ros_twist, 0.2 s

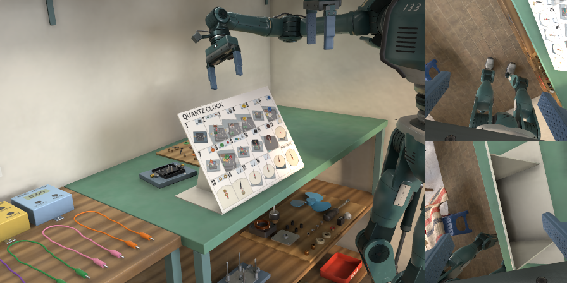R 578 -173 322, -2 55 -84, 58 -68 -45, 110. L 392 140 452, 0 0 -100, 0 -100 0, 110. Base. Camera 756 1162 571, -9 -94 -32, -99 11 -5

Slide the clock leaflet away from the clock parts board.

right_twist: {linear: {x: 0.012, y: 0.070, z: -0.083}, angular: {x: 0.00, y: 0.00, z: 0.00}}
right_gripper: {position: 0.105}
left_twist: {linear: {x: 0.000, y: 0.000, z: 0.000}, angular: {x: 0.00, y: 0.00, z: 0.00}}
left_gripper: {position: 0.110}
cmd_vel: {linear: {x: 0.000, y: 0.000}, angular: {z: 0.00}}
